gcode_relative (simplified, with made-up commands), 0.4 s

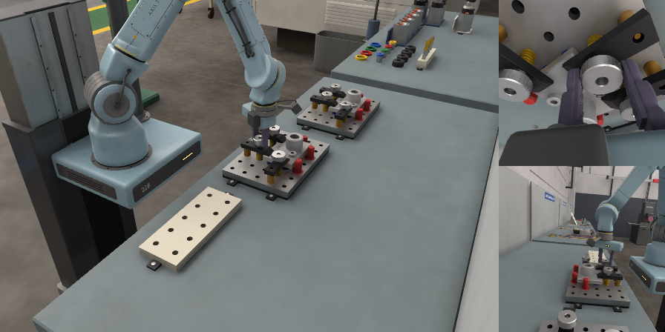R 408 191 92, 0 0 -100, -90 45 0, 35. Base. Camera 871 -672 667, -42 72 -56, 86 51 0

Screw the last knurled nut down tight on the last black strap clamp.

G91 G1 X-12.3 Y-8.5 Z-0.2 A-0.3 B0.2 C-48.0 S0.0
